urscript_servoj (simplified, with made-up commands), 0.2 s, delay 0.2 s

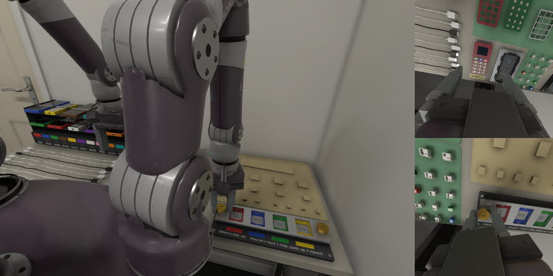R joints 14 8 33 133 -1 6 -31, 270 -240 41, 0 0 -100, 31 -95 0, 33. L joints -20 12 4 130 0 34 19, 332 92 144, 0 0 -100, 0 -100 0, 94. Torso joints 654. Base. Camera -128 -286 438, 88 19 -44, 22 -98 1
right: servoj([0.2397, 0.1345, 0.5778, 2.3206, -0.0095, 0.1085, -0.5468])
right: rq_move(164)
left: servoj([-0.3403, 0.2038, 0.0729, 2.2775, 0.0006, 0.5882, 0.3397])
left: rq_move(0)
set_torso([0.654])
set_base([0.000, 0.000, 0.0000])

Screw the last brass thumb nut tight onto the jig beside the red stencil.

right: servoj([0.2359, 0.1444, 0.5445, 2.3416, -0.0142, 0.1123, -1.4535])
left: servoj([-0.3404, 0.1980, 0.0684, 2.2766, 0.0004, 0.5997, 0.3399])
set_torso([0.650])
